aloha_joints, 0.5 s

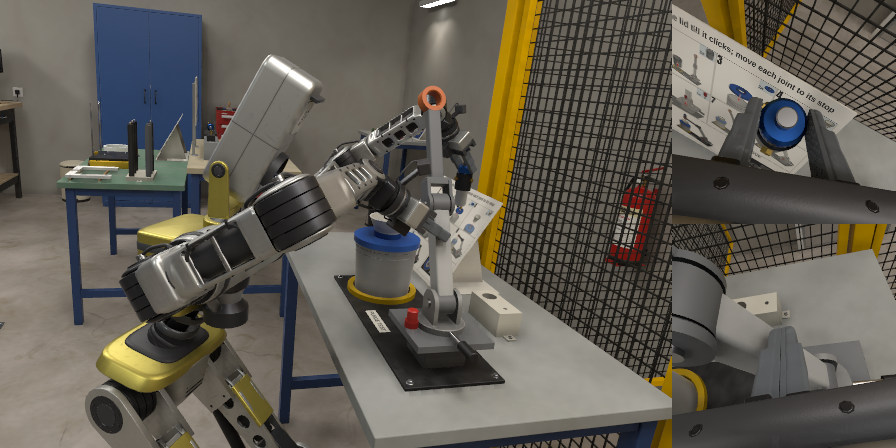R joints 125 9 -90 103 -110 58 -109, 430 153 265, 66 55 -51, 64 -77 0, 0. L joints -16 111 53 81 70 -100 47, 411 586 344, 41 55 -72, 80 -60 0, 37. Torso joints 231. Base. Camera 553 -816 538, -33 91 -27, 93 36 8
[-0.286, 1.946, 0.923, 1.409, 1.226, -1.749, 0.816, 0.34, 2.178, 0.158, -1.570, 1.804, -1.916, 1.017, -1.895, 0.00, 0.231, 0.000, 0.000, 0.000]

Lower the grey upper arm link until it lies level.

[-0.284, 1.946, 0.924, 1.408, 1.226, -1.749, 0.814, 0.00, 2.129, 0.135, -1.574, 1.840, -2.028, 0.922, -1.872, 0.05, 0.231, 0.000, 0.000, 0.000]
